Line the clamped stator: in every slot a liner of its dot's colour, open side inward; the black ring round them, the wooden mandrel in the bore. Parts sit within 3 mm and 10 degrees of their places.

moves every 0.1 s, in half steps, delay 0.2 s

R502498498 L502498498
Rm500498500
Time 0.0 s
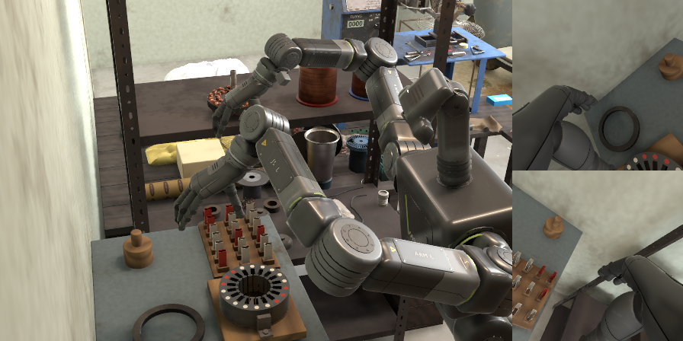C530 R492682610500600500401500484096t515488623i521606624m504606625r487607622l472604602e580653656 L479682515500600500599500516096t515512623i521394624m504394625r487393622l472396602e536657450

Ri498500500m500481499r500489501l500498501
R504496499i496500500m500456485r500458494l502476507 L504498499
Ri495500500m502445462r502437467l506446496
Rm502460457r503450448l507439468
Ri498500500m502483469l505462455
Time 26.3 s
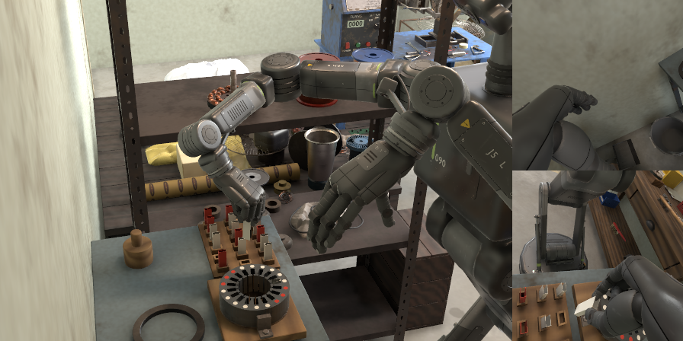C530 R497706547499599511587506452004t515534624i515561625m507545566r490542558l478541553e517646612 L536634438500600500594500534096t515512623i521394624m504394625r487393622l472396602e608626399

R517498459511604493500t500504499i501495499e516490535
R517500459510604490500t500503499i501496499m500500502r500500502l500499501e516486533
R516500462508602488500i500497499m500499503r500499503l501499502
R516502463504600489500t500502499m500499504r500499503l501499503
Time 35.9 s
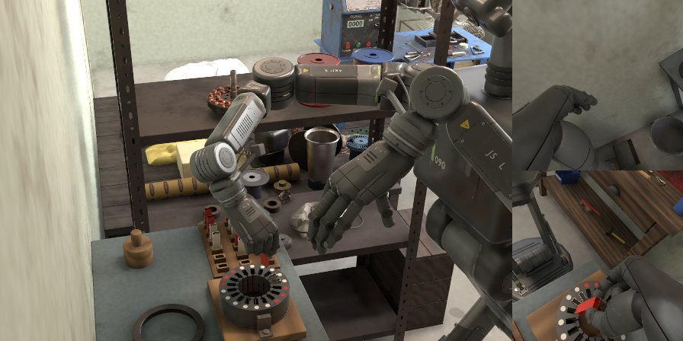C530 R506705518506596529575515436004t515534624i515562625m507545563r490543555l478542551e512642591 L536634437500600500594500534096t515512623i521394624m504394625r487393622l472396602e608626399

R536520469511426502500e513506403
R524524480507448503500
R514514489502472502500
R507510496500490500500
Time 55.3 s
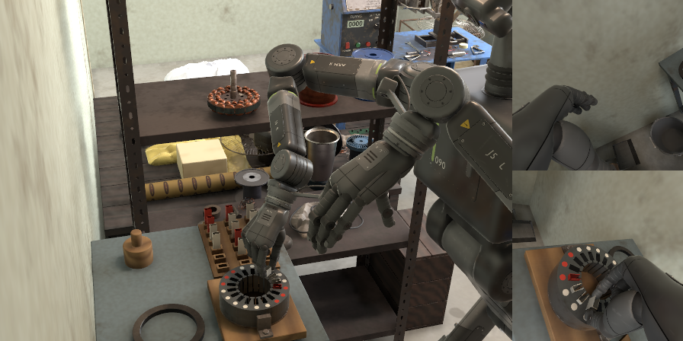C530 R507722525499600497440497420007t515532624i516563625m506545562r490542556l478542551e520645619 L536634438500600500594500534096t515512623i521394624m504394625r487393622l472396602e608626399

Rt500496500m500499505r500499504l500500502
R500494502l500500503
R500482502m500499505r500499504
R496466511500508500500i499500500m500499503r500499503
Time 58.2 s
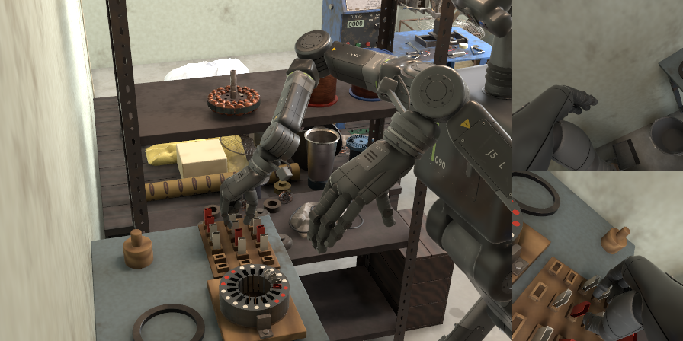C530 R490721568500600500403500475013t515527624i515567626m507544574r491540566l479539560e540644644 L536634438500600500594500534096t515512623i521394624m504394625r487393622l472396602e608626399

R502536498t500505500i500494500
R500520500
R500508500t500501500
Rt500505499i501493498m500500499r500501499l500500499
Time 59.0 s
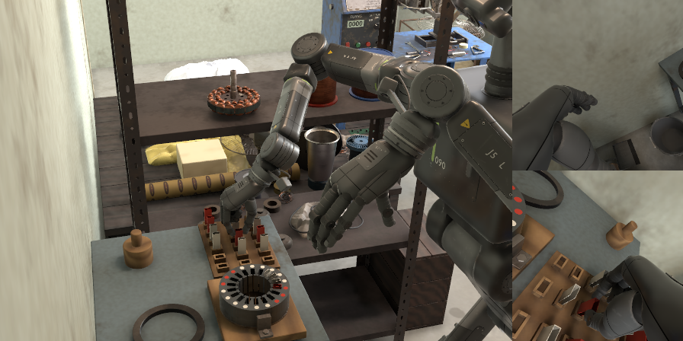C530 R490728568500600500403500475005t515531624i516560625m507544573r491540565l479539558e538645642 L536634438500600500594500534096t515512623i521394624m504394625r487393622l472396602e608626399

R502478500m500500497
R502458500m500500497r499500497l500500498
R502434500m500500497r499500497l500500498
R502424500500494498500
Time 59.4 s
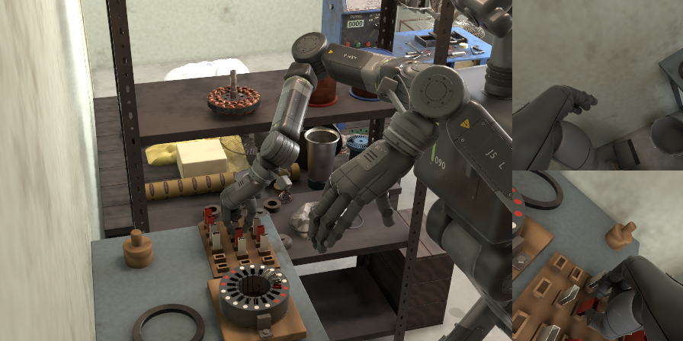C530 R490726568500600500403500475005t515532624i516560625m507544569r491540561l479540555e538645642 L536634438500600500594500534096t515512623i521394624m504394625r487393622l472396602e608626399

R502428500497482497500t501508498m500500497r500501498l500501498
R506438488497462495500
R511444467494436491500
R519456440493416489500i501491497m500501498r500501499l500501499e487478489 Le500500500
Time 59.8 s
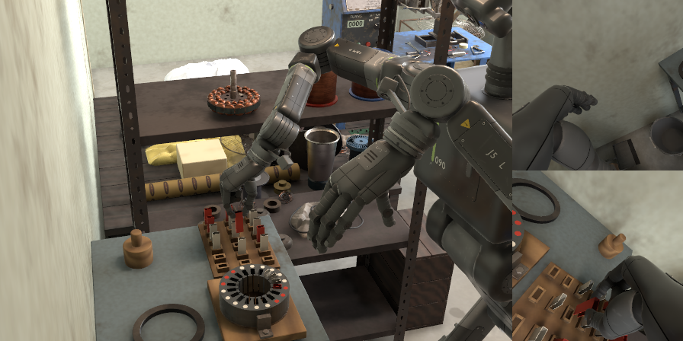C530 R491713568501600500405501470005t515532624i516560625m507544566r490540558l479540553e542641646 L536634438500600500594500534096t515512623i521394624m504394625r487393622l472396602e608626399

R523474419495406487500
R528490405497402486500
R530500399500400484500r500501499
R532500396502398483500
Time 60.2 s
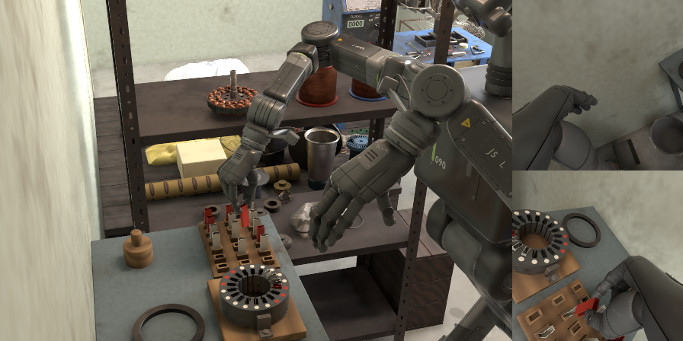C530 R494705558508600499432505427005t515532624i516560625m507545563r490541557l478541551e541637644 L536634438500600500594500534096t515512623i521394624m504394625r487393622l472396602e608626399

R535500393505396485500
R537498393507396486500e416514357
R540498397509398488500e426514338
R538498399510400490500e442514329
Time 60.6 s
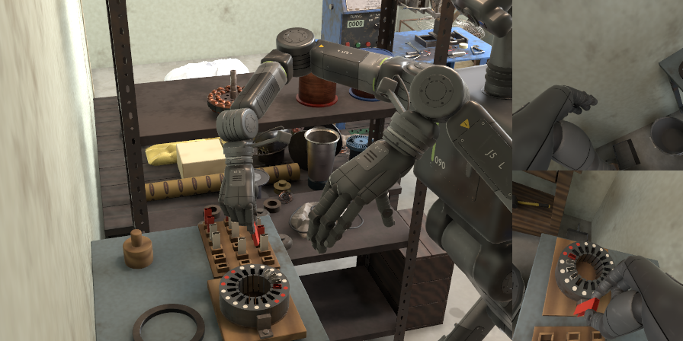C530 R500705538517598510495511401005t515532624i516560625m507545563r490542556l478541551e524637625 L536634438500600500594500534096t515512623i521394624m504394625r487393622l472396602e608626399

R536500408510408491500e464510332
R534502416511416495500
R529508430510428498500
R524516445510440500500
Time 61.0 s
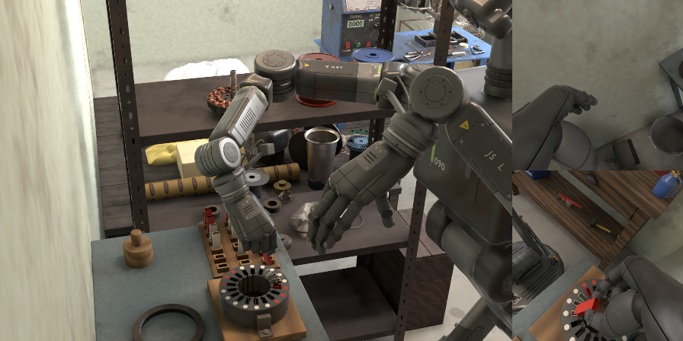C530 R507705518512595527559515421005t515532624i516560625m507545563r490542556l478541551e512640592 L536634437500600500594500534096t515512623i521394624m504394625r487393622l472396602e608626399

R518520461508452500500
R513520475506464501500
R509516488502480500500
R503508495500492502500
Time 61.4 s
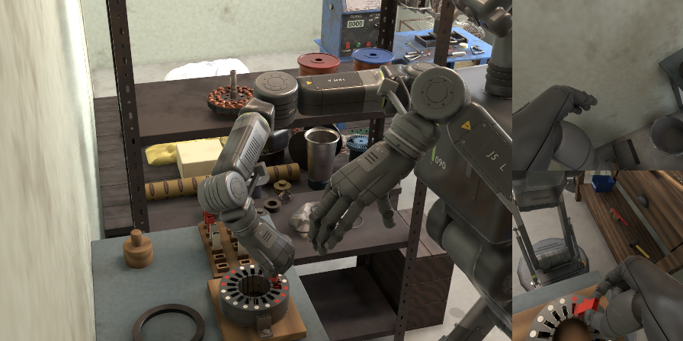C530 R511708506499593537587519455005t515532624i516560625m507545563r490542556l478541551e512643568 L536634437500600500594500534096t515512623i521394624m504394625r487393622l472396602e608626399

R502504500
hold
hold
hold
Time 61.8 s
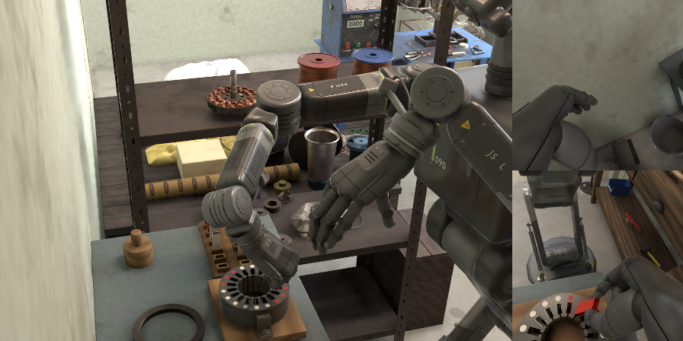C530 R512710504495593538591519463005t515532624i516560625m507545563r490542556l478541551e513645563 L536634437500600500594500534096t515512623i521394624m504394625r487393622l472396602e608626399

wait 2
R501498506
hold
R501498506
hold
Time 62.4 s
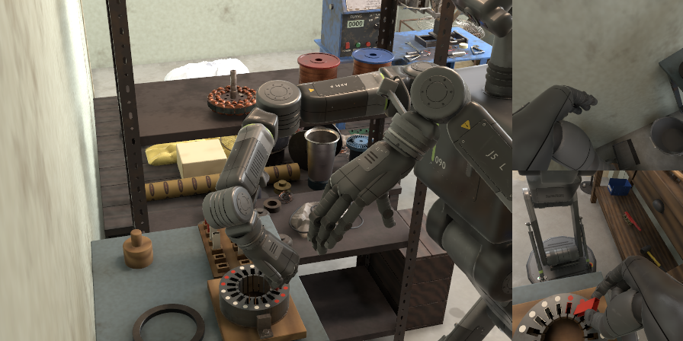C530 R512710504495593538591520463005t515532624i516560625m507545563r490542556l478541551e513645563 L536634437500600500594500534096t515512623i521394624m504394625r487393622l472396602e608626399

hold
R500498502
R500500502t502509497r499501500
R502508502498498498500e502498498
R503512503e500502498
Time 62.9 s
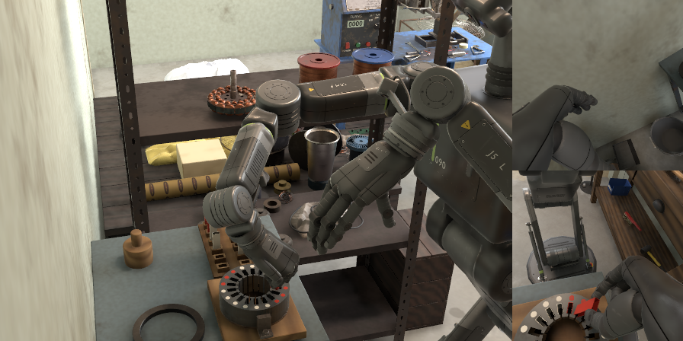C530 R512710505495593538591520463005t515532624i516560625m507545563r490542556l478541551e513645563 L536634437500600500594500534096t515512623i521394624m504394625r487393622l472396602e608626399

R502510502
hold
R502500498
R503502497498500500500
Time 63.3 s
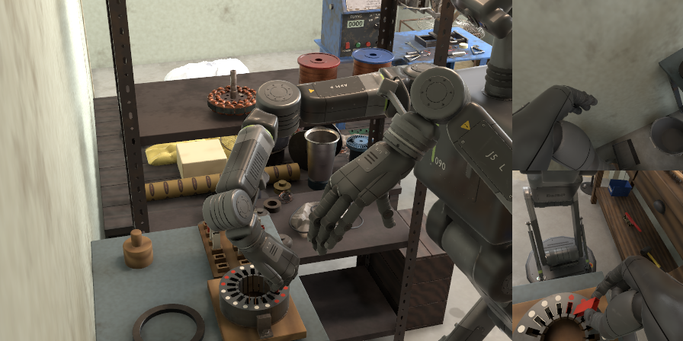C530 R512713505496593537591519464005t516532624i516560625m507545563r490543556l478541551e513645563 L536634437500600500594500534096t515512623i521394624m504394625r487393622l472396602e608627399

R503502497496500501500
R503502505488502501500
R500500518469504497500
R497498533454506494500
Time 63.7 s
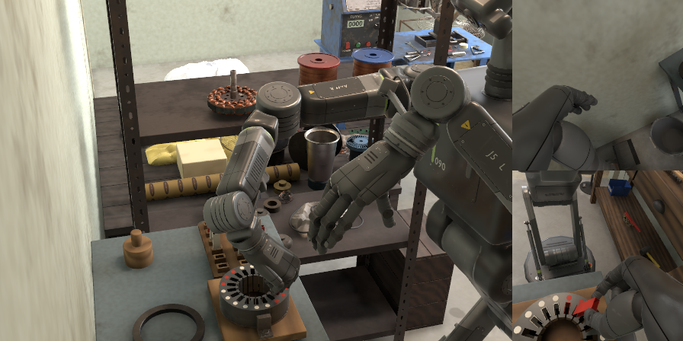C530 R512713504495593536591518464005t517532624i516560625m507545563r490543556l478541551e513646563 L536634437500600500594500534096t515512623i521394624m504394625r487393622l472396602e608627399

R493498543445504492500
R496500536455502494500e502522600
R498500519475502498500
Rt500509498
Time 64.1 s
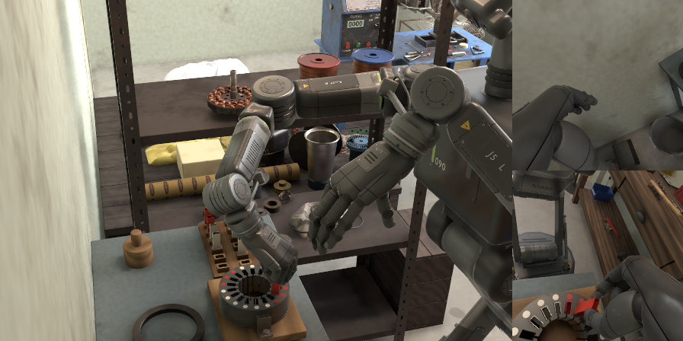C530 R512714507499600509591505458005t517532624i516560625m507545563r490543556l478541551e511649581 L536634438500600500594500534096t515512623i521394624m504394625r487393622l472396602e608626399

hold
hold
R501498504
hold
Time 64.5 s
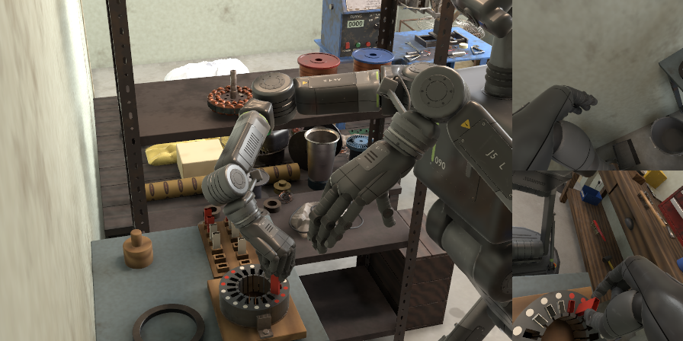C530 R511714509500600498590499457005t516532624i516560625m507545563r490543556l478541551e512650588 L536634437500600500594500534096t515512623i521394624m504394625r487393622l472396602e608626399

R501504504
R502516502
R502530502500500498500
R500536502
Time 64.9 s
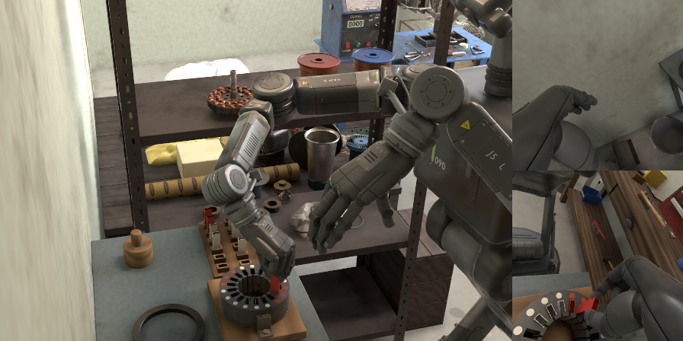C530 R511714509500600498590499457005t516532624i516560625m507545563r490543556l478541551e512650588 L536634438500600500594500534096t515512623i521394624m504394625r487393622l472396602e608626399

R500532502500500500500t500505499i500495499
R500520502t500501500i500499500
R502510502t500499500i500501500
R502504502t500498500i500501500
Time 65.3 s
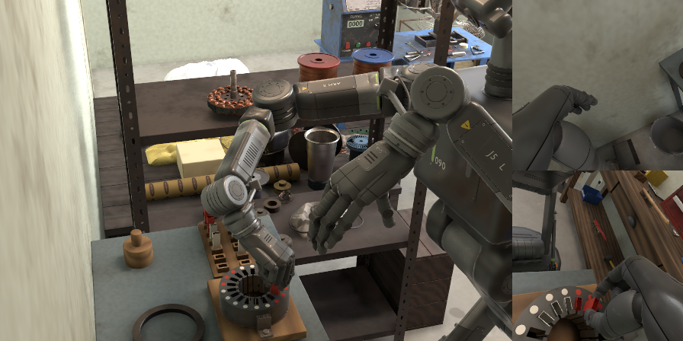C530 R511721509501600499590499457006t516532624i516560625m507545563r490543556l478541551e512654587 L536634437500600500594500534096t515512623i521394624m504394625r487393622l472396602e608626399

Rt500498500i500502500
Rt500497500i500503500
Ri500504500
hold
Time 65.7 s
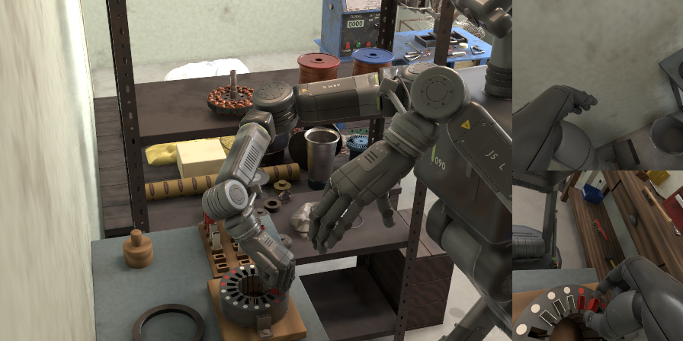C530 R512722509501600499590499457009t516530624i516561625m507545563r490543556l478541551e512655587 L536634437500600500594500534096t515512623i521394624m504394625r487393622l472396602e608626399

R500486502500498500500i500503500
R501470504500496500500
R492458528500486500500m500499504r500498502l500499502e496470509
R480458564500472500500m500498507r500499504l500499503
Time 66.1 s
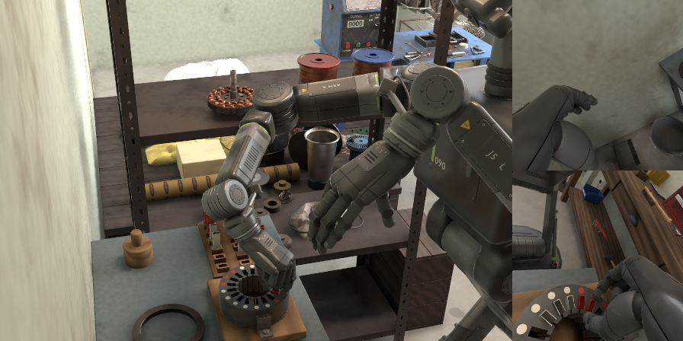C530 R511722509501600499590499457013t516527624i516565625m507545563r490543556l478541551e512655587 L536634437500600500594500534096t515512623i521394624m504394625r487393622l472396602e608626399

R462468603500458502500i499500500m500498507r500499503l501497504
R453484628500450502500t499499500m499500506r500499506l501499505
R450494639502448500500m499501504e507486550
R450500632502450500500m500500502r500500504l500501503e508486543
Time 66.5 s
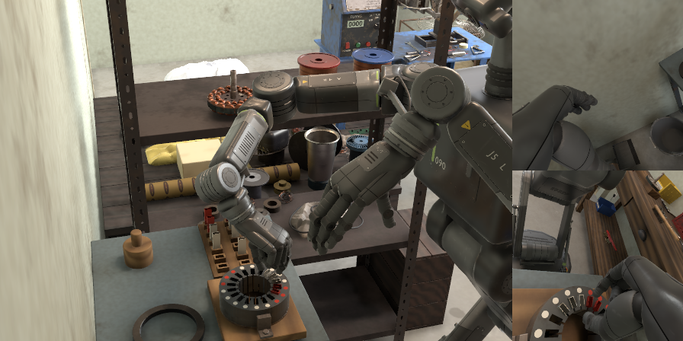C530 R508715520500600499596499473012t516527624i516566625m507543569r490541560l478540554e512650592 L536634437500600500594500534096t515512623i521394624m504394625r487393622l472396602e608626399

R455504619502454502500m500500502r500500502l500500502e506488536
R464512603502460502500r500500502e507496531
R473522578502468502500
R479530560502476502500
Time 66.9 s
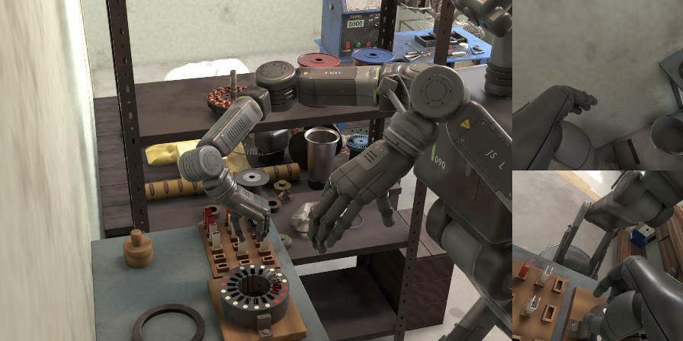C530 R498714546500600499600500507013t515527624i515567625m506543573r490540565l478540559e514648602 L536634438500600500594500534096t515512623i521394624m504394625r487393622l472396602e608626399

R488530538502486502500
R493522524
R496512511500498500500
hold
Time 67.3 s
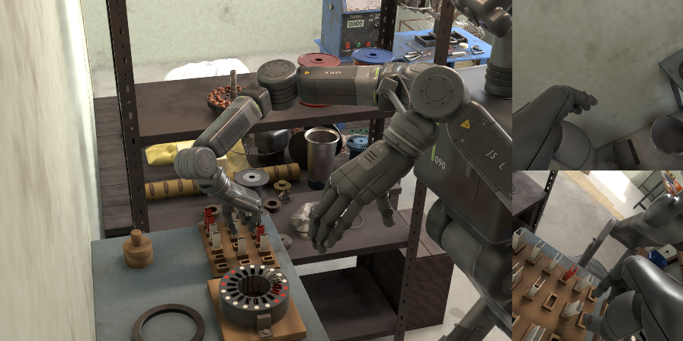C530 R493720558500600500597500524013t515527624i515567625m506543574r490540566l478539559e515649605 L536634438500600500594500534096t515512623i521394624m504394625r487393622l472396602e608626399

hold
hold
hold
hold
R502498500
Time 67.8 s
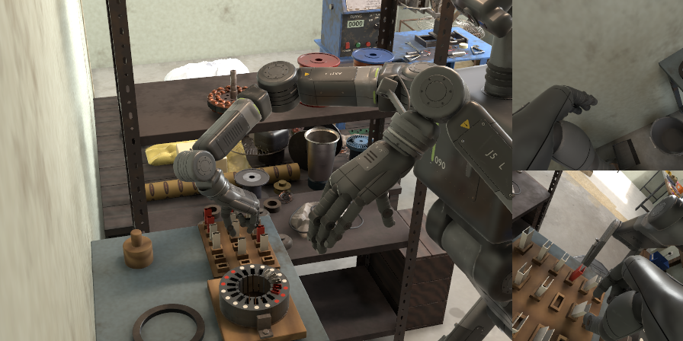C530 R493721560500600500597500525013t515527624i515567625m506543574r490540566l478539559e515650605 L536634438500600500594500534096t515512623i521394624m504394625r487393622l472396602e608626399

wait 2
R502518500
R502534500t500503500i500497500
R502536500t500505500i500495500
R502520500
R502508502t500502500
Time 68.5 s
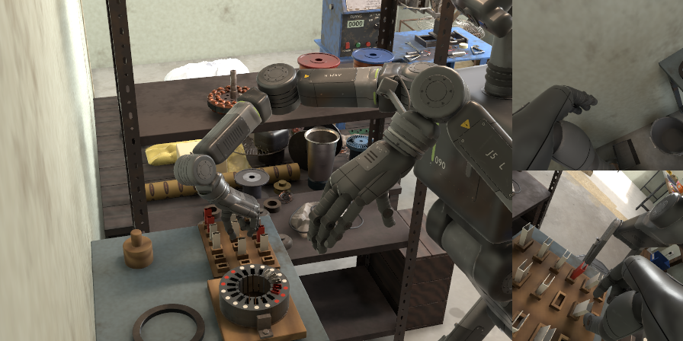C530 R493725559500600500597500525013t515527624i515566625m506543574r490540566l478539559e515652604 L536634438500600500594500534096t515512623i521394624m504394625r487393622l472396602e608626399

Rt501506498i501493498m500500499r500500498l501500499
Rt500501500i500498500m500500501r501500500l501500500
Rt500504499i501495499m500500499r500500499
Rt500507498i501492497m500500497r500500497l500500497
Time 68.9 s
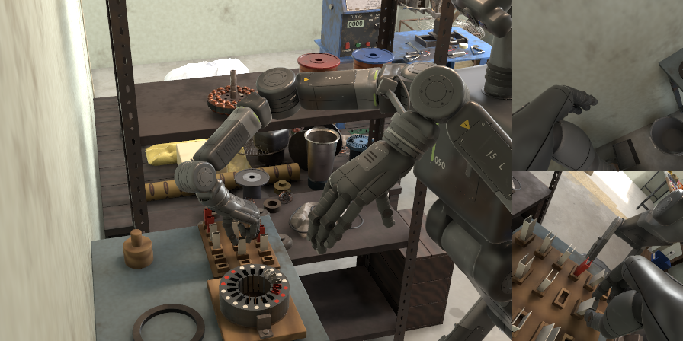C530 R493728559500600500597500525006t515532624i515561625m506543574r490540566l478539559e515653604 L536634438500600500594500534096t515512623i521394624m504394625r487393622l472396602e608626399

R500490500
R500478500t501508498i501492498m500500497r500500497l501500497
R502456502i501493498m500500497r500500497l501501498e497474505
R502432502m500500497l501501498
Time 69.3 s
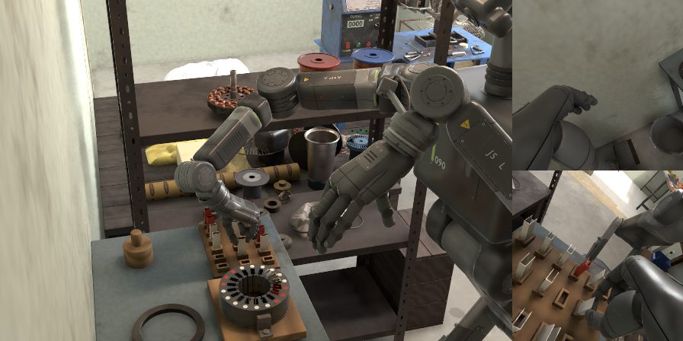C530 R493728559500600500597500525005t515532624i516560625m506543571r490540563l479539557e515653604 L536634438500600500594500534096t515512623i521394624m504394625r487393622l472396602e608626399

R502422500500508502500i501493498m500500497r500500497l500500498
R504434499502522502500m500500497l500500498
R505446493507544505500m500500497r500501497l500500498
R506448482512570506500e504476519
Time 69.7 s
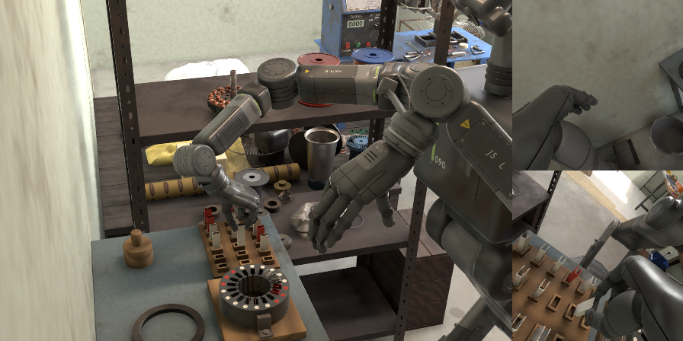C530 R493716559499600500597501523005t515532624i516560625m507543568r490540560l479540554e515647606 L536634438500600500594500534096t515512623i521394624m504394625r487393622l472396602e608626399

R508454463516590507500t501508498m500501497l500501499e507480521
R512472444517600504500e502486510
R513488431518604500500r499501499l500501499e504494507
R512496427518606498500e500492502
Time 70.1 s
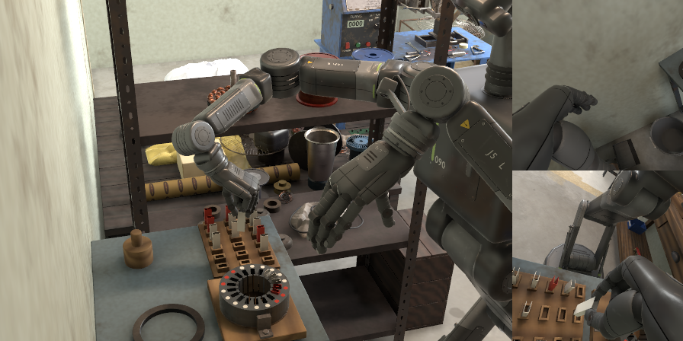C530 R493706556497600508598504481005t515532624i516560625m507544564r490541557l479540552e516643610 L536634438500600500594500534096t515512623i521394624m504394625r487393622l472396602e608626399

R512498427517606494500e501496504
R512500427517606492500r500502499e501494504
R512504434514602491500e501490504
R510510438512598489500e504486507
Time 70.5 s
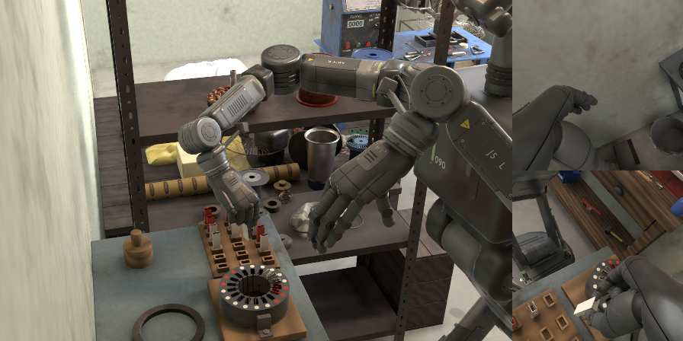C530 R496705542509598520562510422005t515532624i516560625m507545563r490542556l478541551e517641611 L536634438500600500594500534096t515512623i521394624m504394625r487393622l472396602e608626399

R509518449508586488500e504492507
R506522462504572489500e504494507
R504522474502550491500
R503516485501528496500
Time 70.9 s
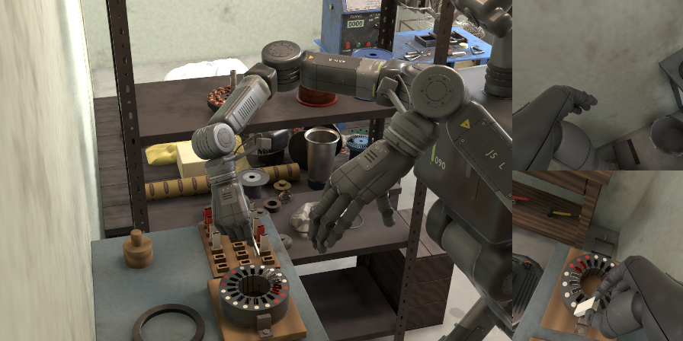C530 R498706529529594516502516401005t515532624i516560625m507545563r490543556l478541551e517639612 L536634438500600500594500534096t515512623i521394624m504394625r487393622l472396602e608626399

R503510493500510500500
R504502499
hold
hold
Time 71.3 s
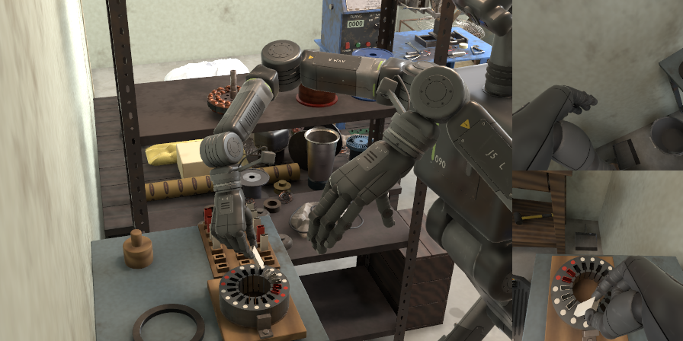C530 R499710525536593509479518404005t515532624i516560625m507545563r490543556l478541551e517639612 L536634438500600500594500534096t515512623i521394624m504394625r487393622l472396602e608626399

hold
R500506500
R500512500500498500500
R500512500
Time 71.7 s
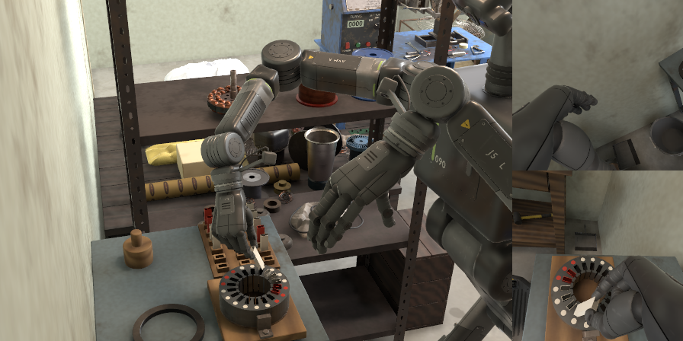C530 R499710525536593509479517404005t515532624i516560625m507545563r490543556l478541551e517639612 L536634438500600500594500534096t515512623i521394624m504394625r487393622l472396602e608626399

R500506502
R498504500
R498502498
R497502497500500502500
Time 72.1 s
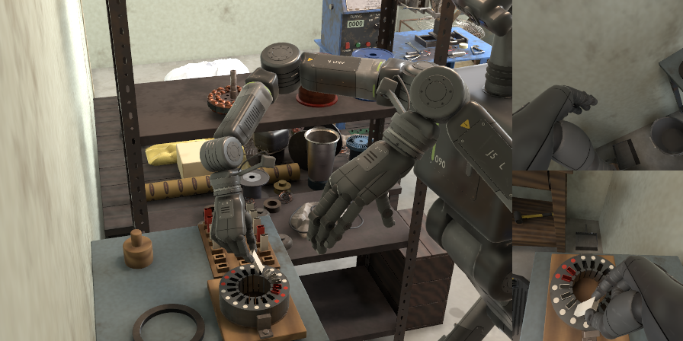C530 R499713525536593509480517404005t515532624i516560625m507545563r490543556l478541551e517641611 L536634438500600500594500534096t515512623i521394624m504394625r487393622l472396602e608626399

R500502498499502506500
R511500504495504524500
R525498511489506540500
R534498513486504546500
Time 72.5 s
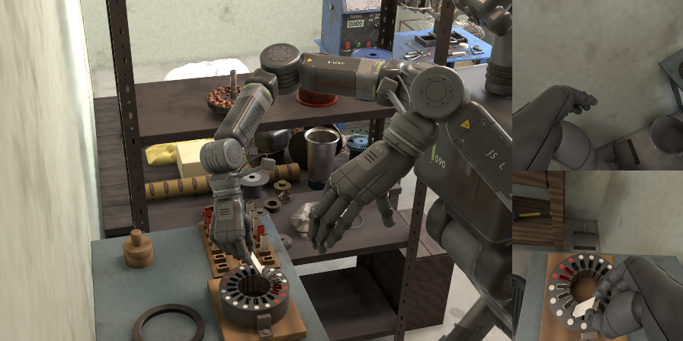C530 R498714525533594509479517404005t515532624i516560625m507545563r490543556l478541551e516641610 L536634438500600500594500534096t515512623i521394624m504394625r487393622l472396602e608626399

R536500512486502544500
R527498508487500534500e515488531
R513498503e509492514
hold
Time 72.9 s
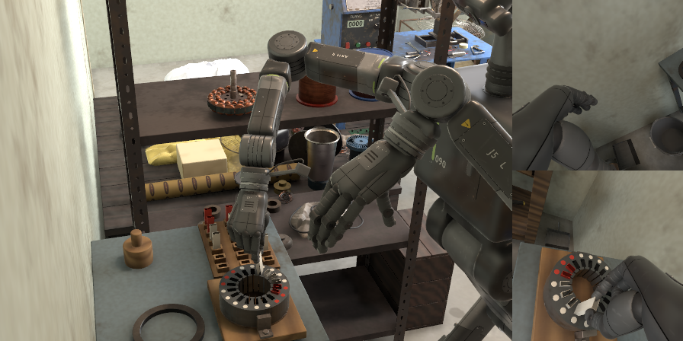C530 R503714526504600500474501404005t515533624i516560625m507545563r490543556l478541551e521637620 L536634438500600500594500534096t515512623i521394624m504394625r487393622l472396602e608626399

hold
hold
R502512502
R502524502
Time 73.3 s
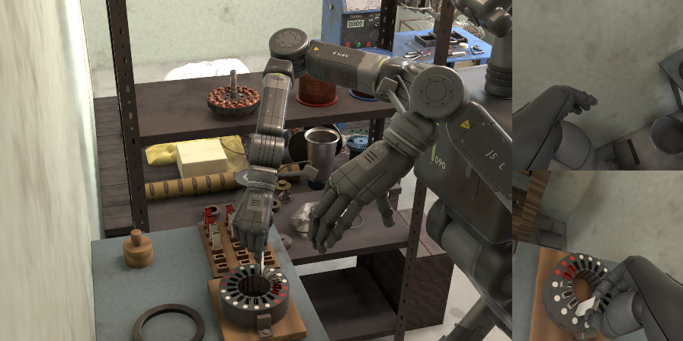C530 R503714526500600498474498404005t515533624i516560625m507545563r490543556l478541551e522636622 L536634438500600500594500534096t515512623i521394624m504394625r487393622l472396602e608626399

R502534502
R500534500t501506499i501494499
R502528500t500502500i500498500
R502514500t500499500i500501500
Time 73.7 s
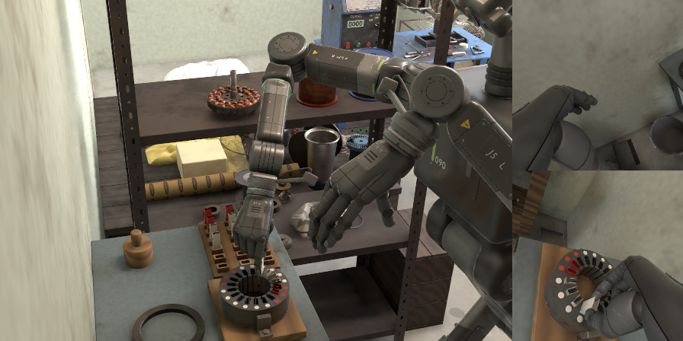C530 R503719527500600498474498403005t515533624i516560625m507545563r490543556l478541551e521638621 L536634438500600500594500534096t515512623i521394624m504394625r487393622l472396602e608626399

R502504502t500499500
Rt500498499i500502499
Rt500498500i500502500
Rt500497500i499503500
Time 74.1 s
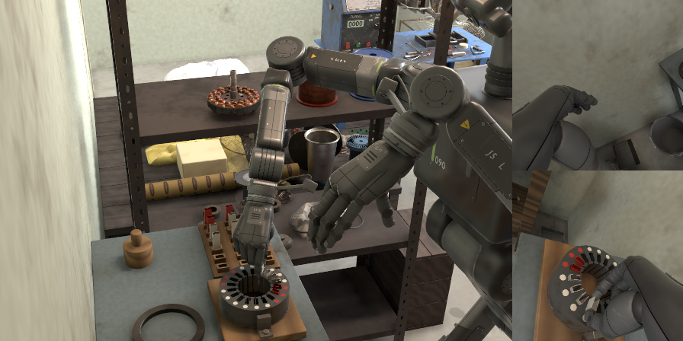C530 R503722526500600498474498403007t515531624i516562626m507544563r490543556l478541551e521640620 L536634438500600500594500534096t515512623i521394624m504394625r487393622l472396602e608626399

Ri499503500m500499503r500499502l500499502
R500494502t500498500i500503500m500499507r500498506l501498505
R500482502500502500500m500500505r500499504l500499504
R502468510500510500500m500500503r500497504
